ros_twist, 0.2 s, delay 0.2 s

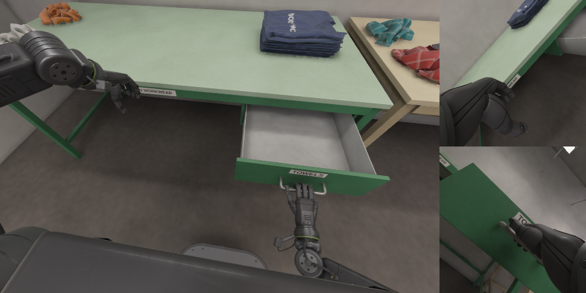R 374 -208 627, 81 0 -58, 58 1 81, 0, tips 54 80 67, 19 70 89, 4 71 94, -11 69 90, -27 79 90. L 487 335 862, 1 0 -100, -99 15 -1, 51, tips 12 -8 105, 18 -71 105, 3 -71 105, -11 -71 102, -23 -73 92. Base. Head 9 54. Camera 125 12 1205, 57 9 -81, 15 -99 0

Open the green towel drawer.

right_twist: {linear: {x: -0.002, y: -0.002, z: 0.000}, angular: {x: 0.00, y: 0.00, z: 0.00}}
right_gripper: {position: 0.000}
right_thumb: {thumb_x: 0.000, thumb_y: 0.000, thumb_z: 0.000}
right_index: {index_x: 0.000, index_y: 0.000, index_z: 0.000}
right_middle: {middle_x: 0.000, middle_y: 0.000, middle_z: 0.000}
right_ring: {ring_x: 0.000, ring_y: 0.000, ring_z: 0.000}
right_little: {little_x: -0.005, little_y: 0.001, little_z: -0.001}
left_twist: {linear: {x: 0.000, y: 0.000, z: 0.000}, angular: {x: 0.00, y: 0.00, z: 0.00}}
left_gripper: {position: 0.051}
left_thumb: {thumb_x: 0.000, thumb_y: 0.000, thumb_z: 0.000}
left_index: {index_x: 0.000, index_y: 0.000, index_z: 0.000}
left_middle: {middle_x: 0.000, middle_y: 0.000, middle_z: 0.000}
left_ring: {ring_x: 0.000, ring_y: 0.000, ring_z: 0.000}
left_little: {little_x: 0.000, little_y: 0.000, little_z: 0.000}
cmd_vel: {linear: {x: 0.000, y: 0.000}, angular: {z: 0.00}}
head: {pan: 0.00, tilt: 0.00}
